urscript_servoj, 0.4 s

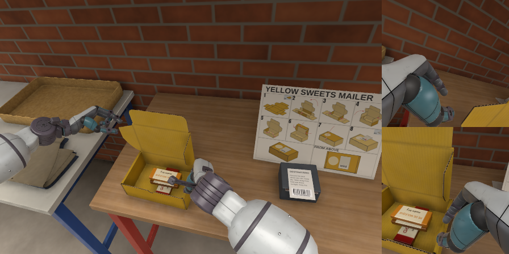R joints 71 35 -63 114 32 -65 80, 686 50 99, 0 48 -88, 100 0 0, 12, tips 22 36 153, 23 81 155, 9 55 93. L joints 70 66 -56 82 134 -26 -2, 827 408 173, 21 -82 -54, -98 -18 -11, 15, tips 21 -33 153, 23 -83 155, 9 -54 93. Torso joints 473. Base. Camera 264 -197 835, 65 31 -69, 32 -94 -12
servoj([1.2391, 0.6181, -1.1049, 1.9891, 0.5502, -1.1286, 1.4007]) # right
rq_move(230) # right
set_thumb([0.022, 0.036, 0.153]) # right
set_index([0.023, 0.081, 0.155]) # right
set_middle([0.009, 0.055, 0.093]) # right
servoj([1.2288, 1.1531, -0.9814, 1.4297, 2.3359, -0.4562, -0.0285]) # left
rq_move(222) # left
set_thumb([0.021, -0.033, 0.153]) # left
set_index([0.023, -0.083, 0.155]) # left
set_middle([0.009, -0.054, 0.093]) # left
set_torso([0.473])
set_base([0.000, 0.000, 0.0000])

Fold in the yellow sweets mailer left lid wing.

servoj([1.2282, 0.6117, -1.1157, 1.9752, 0.5238, -1.1173, 1.3994]) # right
rq_move(227) # right
set_thumb([0.012, 0.035, 0.153]) # right
set_index([0.022, 0.082, 0.155]) # right
set_middle([0.009, 0.054, 0.092]) # right
servoj([1.2414, 1.1152, -1.0069, 1.4469, 2.2884, -0.4049, 0.0269]) # left
rq_move(221) # left
set_thumb([0.021, -0.032, 0.154]) # left
set_index([0.022, -0.083, 0.155]) # left
